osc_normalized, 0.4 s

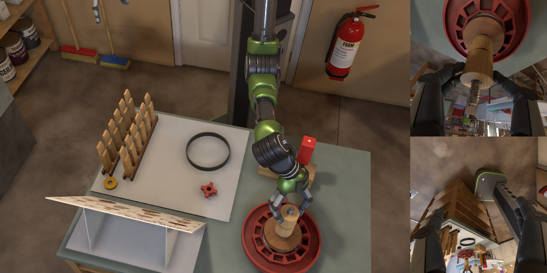R 389 -378 231, -19 25 -95, -96 -27 12, 126, tips 0 -75 146, 12 74 147, -12 74 147. L 330 742 198, 20 37 -91, -95 31 -8, 44, tips 0 30 145, 12 -30 147, -12 -31 146. Base. Camera 802 1046 1233, -32 -51 -80, -85 52 0

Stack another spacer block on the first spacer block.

[0.000, 0.000, 0.000, 0.000, 0.000, 0.000, -1.00, 0.000, 0.000, 0.000, 0.000, 0.000, 0.000, 0.000, 0.000, 0.000, 0.006, 0.003, -0.016, 0.000, 0.000, 0.000, 0.23, 0.000, 0.119, 0.025, 0.000, -0.101, 0.016, 0.000, -0.103, 0.019, 0.000, 0.000, 0.000]
